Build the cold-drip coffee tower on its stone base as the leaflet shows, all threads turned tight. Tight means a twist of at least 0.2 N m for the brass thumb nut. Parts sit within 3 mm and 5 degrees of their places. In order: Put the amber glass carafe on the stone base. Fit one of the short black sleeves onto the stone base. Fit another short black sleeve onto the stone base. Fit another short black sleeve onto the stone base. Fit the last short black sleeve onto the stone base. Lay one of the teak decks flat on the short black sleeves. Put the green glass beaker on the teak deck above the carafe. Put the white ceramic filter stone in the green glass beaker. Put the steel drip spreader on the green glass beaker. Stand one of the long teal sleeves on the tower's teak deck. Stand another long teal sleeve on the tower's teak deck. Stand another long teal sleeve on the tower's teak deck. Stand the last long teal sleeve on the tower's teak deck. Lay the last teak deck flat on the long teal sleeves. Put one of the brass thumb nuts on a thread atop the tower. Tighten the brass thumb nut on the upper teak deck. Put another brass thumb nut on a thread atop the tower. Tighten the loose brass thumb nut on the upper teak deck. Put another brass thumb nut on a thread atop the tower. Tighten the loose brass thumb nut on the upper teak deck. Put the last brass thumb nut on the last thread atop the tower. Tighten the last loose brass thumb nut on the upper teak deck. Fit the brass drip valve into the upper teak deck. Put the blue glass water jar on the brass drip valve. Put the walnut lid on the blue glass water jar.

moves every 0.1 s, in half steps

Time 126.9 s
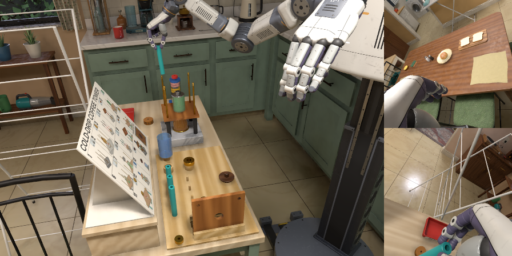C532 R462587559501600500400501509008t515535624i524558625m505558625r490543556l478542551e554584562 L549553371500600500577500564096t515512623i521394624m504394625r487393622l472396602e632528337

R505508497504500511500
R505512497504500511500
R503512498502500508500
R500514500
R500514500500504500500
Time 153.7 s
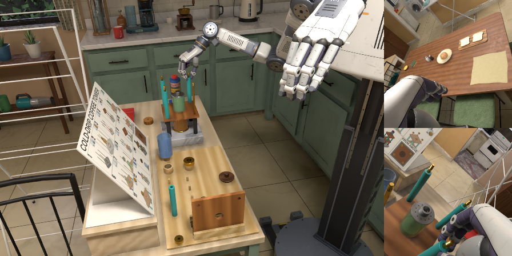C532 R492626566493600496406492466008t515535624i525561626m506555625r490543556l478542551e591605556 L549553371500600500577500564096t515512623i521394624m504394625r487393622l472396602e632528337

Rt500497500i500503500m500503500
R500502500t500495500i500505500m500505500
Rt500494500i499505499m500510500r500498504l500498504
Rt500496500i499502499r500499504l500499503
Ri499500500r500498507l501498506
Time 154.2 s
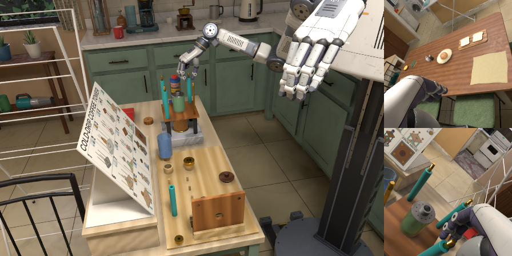C532 R492626566493600496406492466022t514529624i524567625m506564625r490542559l478541553e591606556 L549553371500600500577500564096t515512623i521394624m504394625r487393622l472396602e632528337

R501486497m500501500r500499504l501500503
R501460497500496500500r500500503l500500503
R496438484500488500500t500499501m500500501r500500502l500500502
R488432463499480498500r500500502
R481442435499474498500r500500502
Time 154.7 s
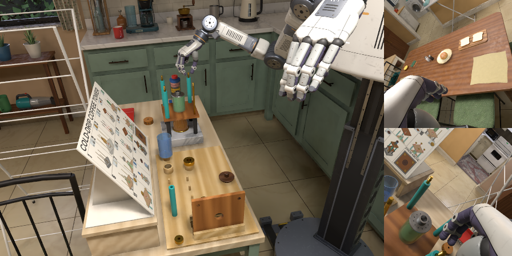C532 R491616562493600496409492460024t514527625i524566626m506566625r490541564l478540558e588602559 L549553371500600500577500564096t515512623i521394624m504394625r487393622l472396602e632528337

R477464407499468498500r500500502l501500501
R476488389499464498500
R476506382501462497500r500499501
R476516382499462498500l500499501
R478522386499460498500
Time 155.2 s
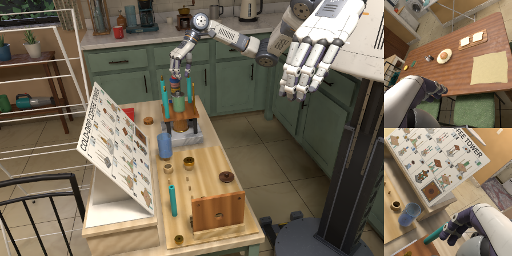C532 R486613537496600495424494435024t514527625i524566626m506566626r490540566l479540559e578600559 L549553371500600500577500564096t515512623i521394624m504394625r487393622l472396602e632528337

R481526386499460498500
R485528389502460499500
R486532391500460500500
R487532392500458500500
R487534392500458500500
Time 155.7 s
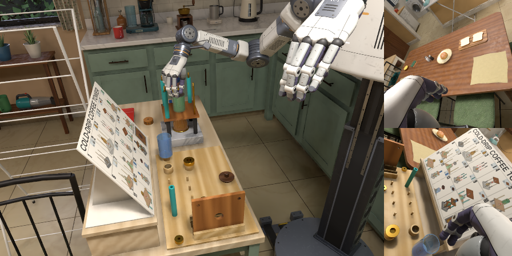C532 R482621510500600495451495413024t514527625i524566626m506566626r490540566l478539560e565599555 L549553371500600500577500564096t515512623i521394624m504394625r487393622l472396602e632528337

R488532394502460499500
R488534394500460500500
R490536395500460500500
R491538392500460500500
R492538394501460502500e443508429
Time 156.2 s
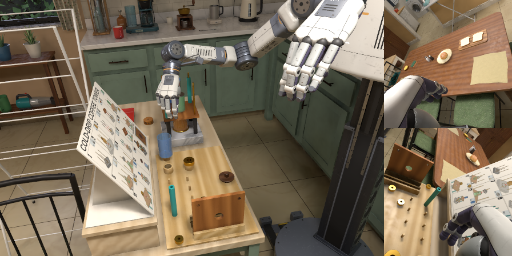C532 R479629484502600496483497401024t514527625i524566626m506566626r490540566l478539560e550598545 L549553371500600500577500564096t515512623i521394624m504394625r487393622l472396602e632528337

R493538391501458502500e445510416
R494540388501460502500
R495540387501460502500
R495542387501462502500
R496540389501462502500
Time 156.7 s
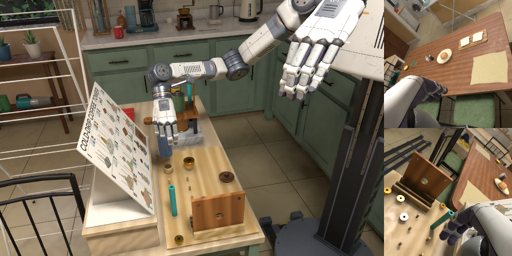C532 R478639457502600498518498402024t514527625i524566626m506566626r490540566l478539560e537600523 L549553371500600500577500564096t515512623i521394624m504394625r487393622l472396602e632527337

R496542389501464502500
R498542388501466502500
R500542387501470502500
R500538399500474504500
R500532415499478503500
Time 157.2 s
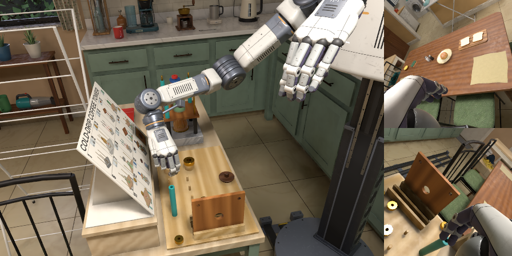C532 R477649430501600500544499410024t514527625i524566626m506566626r490540566l478539560e529596495 L549553371500600500577500564096t515512623i521394624m504394625r487393622l472396602e632527337

R499522443499486503500
R500512472
hold
R501500502500500500500
hold
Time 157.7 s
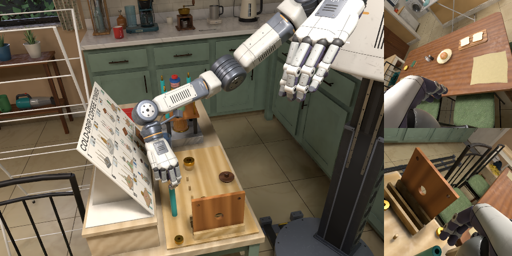C532 R477652423500600500550500413024t514527625i524566626m506566626r490540566l478539560e528592486 L549553371500600500577500564096t515512623i521394624m504394625r487393622l472396602e632527337

R500502500
R500514500
R500528500t501507500i500494500m500494500
R500536500
R500534500t500507500i500494500m500494500
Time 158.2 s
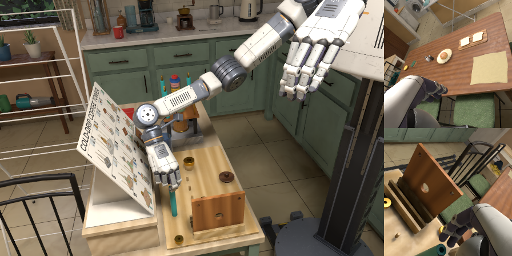C532 R477657423500600500550500413015t515532625i524562626m506562626r490540566l478539560e528592485 L549553371500600500577500564096t515512623i521394624m504394625r487393622l472396602e632528337

R500522500t500506500i500494500m500494500
Rt500506498i499497499m500497499
Rt502514495i498494498m500495497r500501498l501501498
Rt503523491i498491496m500492495r500500497
Rt503523491i498489496m499490495r500500497l501501497
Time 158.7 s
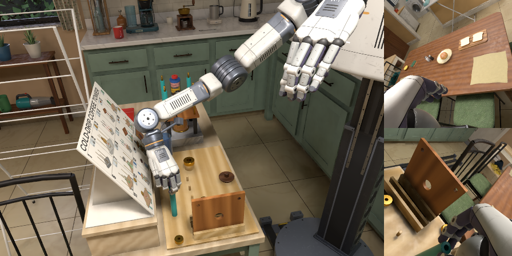C532 R477659423500600500550500413010t515535624i524560626m506559625r490541565l479540558e528592483 L549553371500600500577500564096t515512623i521394624m504394625r487393622l472396602e632528337

R500488500r500500497
R500464500r500500497l500500498
R498436501i498489495m500490495r500500497l500500498
R499418503501504497500r500500497l500500498
R508416514502510496500
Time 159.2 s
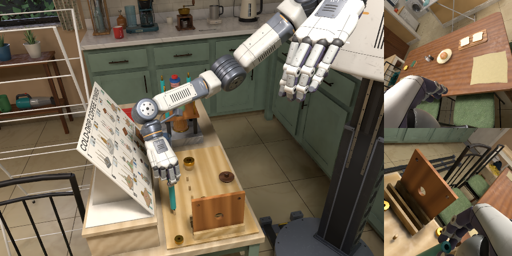C532 R477649423500600500549500413008t515536624i524559625m505559625r490540560l479540555e528593488 L549553371500600500577500564096t515512623i521394624m504394625r487393622l472396602e632528337

R522420534503518494500r500501497l500501498
R535436561502524492500
R545456587504530491500
R551474605502534492500r500501498l500501498
R553484613502538492500
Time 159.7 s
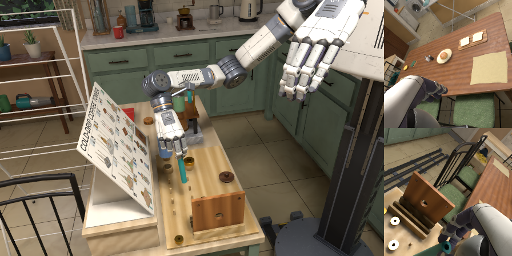C532 R486635439506600502530500404008t515536624i525559625m506559625r490541557l478541552e534600510 L549553371500600500577500564096t515512623i521394624m504394625r487393622l472396602e632528337

R550486615500540493500
R545484615500540493500t502521491r500502499
R540478618501540495500
R535472618500538496500e576498604
R531466618500538496500
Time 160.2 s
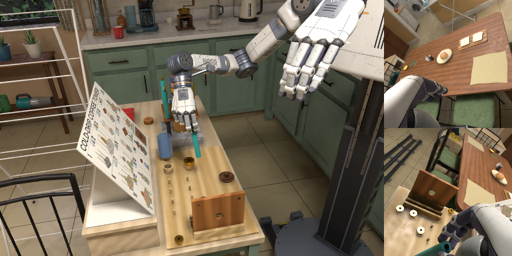C532 R497630467510599499496499400008t515536624i525559625m506559625r490543556l478542551e551603540 L549553371500600500577500564096t515512623i521394624m504394625r487393622l472396602e632528337

R526462614501538497500
R521454613502538499500
R516448613500536500500
R512442609500536500500
R508436606503534501500
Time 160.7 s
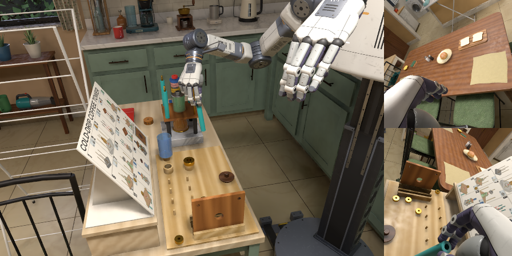C532 R501620492510599495468499405008t515536624i525559625m506559625r490543556l478542551e569600556 L549553371500600500577500564096t515512623i521394624m504394625r487393622l472396602e632528337

R503430602504532502500
R499426599504530502500
R496422597503530505500
R492418595506528506500
R487416590506528506500
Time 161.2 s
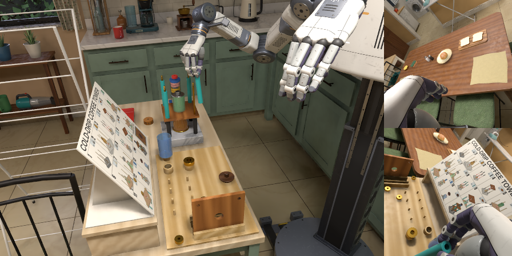C532 R502602516505600495444499417008t515536624i525559625m506559625r490543556l478542551e576596562 L549553371500600500577500564096t515512623i521394624m504394625r487393622l472396602e632528337

R484416588506526506500
R483434574506522506500e491462528
R483462556505516504500t501520492i497488496e502466527
R489486534504508502500
R494496517503504501500
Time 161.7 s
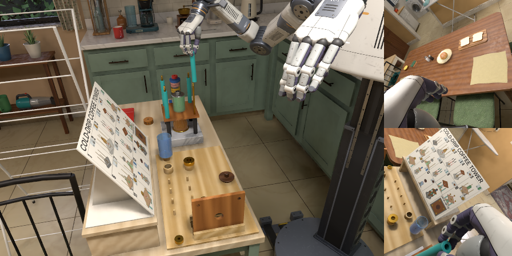C532 R498587535500600499430499429008t515536624i524559625m505559625r490543556l478542551e575589568 L549552371500600500577500564096t515512623i521394624m504394625r487393622l472396602e632528337

R498500504
hold
hold
R500500500501500502500
R501504502499500505500
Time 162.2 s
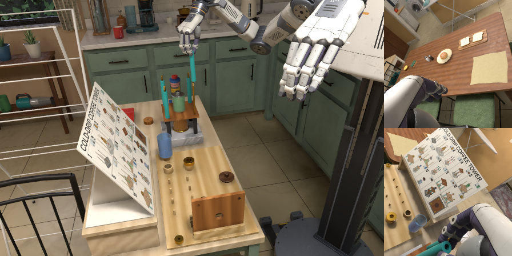C532 R497587535500600500429500429008t515536624i524559625m505559625r490543556l478542551e574589568 L549553371500600500577500564096t515512623i521394624m504394625r487393622l472396602e632528337

R503510501497500506500
R503514501497500506500
R502514499
R500512500
R500512500500504500500
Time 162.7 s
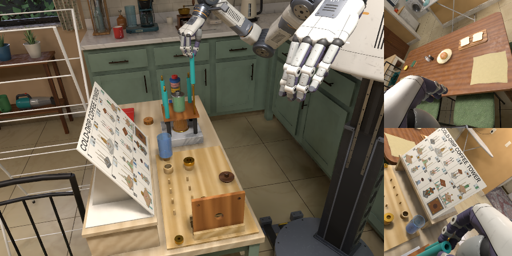C532 R498590535496600498429496430008t515536624i524559625m505559625r490543556l478542551e577592566 L549553371500600500577500564096t515512623i521394624m504394625r487393622l472396602e632528337

R500512500500514500500
R500512500500526500500
R502512499500534500500
R501512497500536500500
R501510497500526500500
